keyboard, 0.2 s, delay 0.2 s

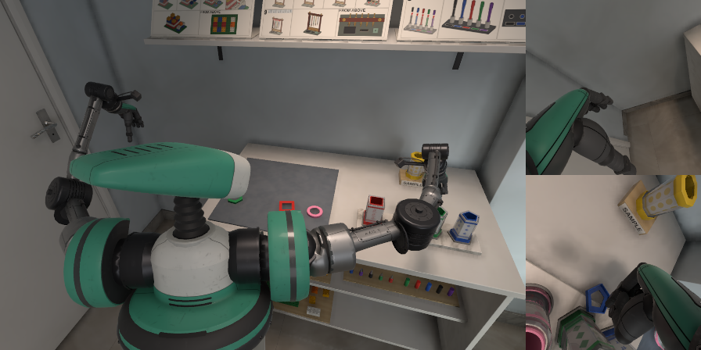R 550 716 758, 10 85 -52, 38 45 81, 0, tips 21 45 80, 17 48 124, 6 43 74, -10 40 66, -22 39 60. L -507 497 991, 0 100 0, 0 0 -100, 96, tips 15 12 123, 21 -106 124, 4 -106 125, -13 -107 122, -28 -104 102. Base. Camera 784, -3 59 81, 100 5 0

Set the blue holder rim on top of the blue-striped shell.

R> f13
